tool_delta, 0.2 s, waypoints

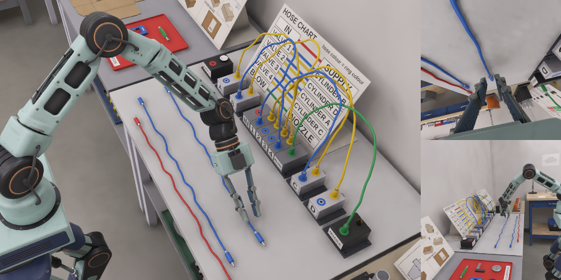R 108 1072 665, 32 71 -63, 90 -1 44, 24. Base. Camera 1121, 0 76 65, 100 0 0

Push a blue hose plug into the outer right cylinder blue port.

R487499520499500499500 B500500500
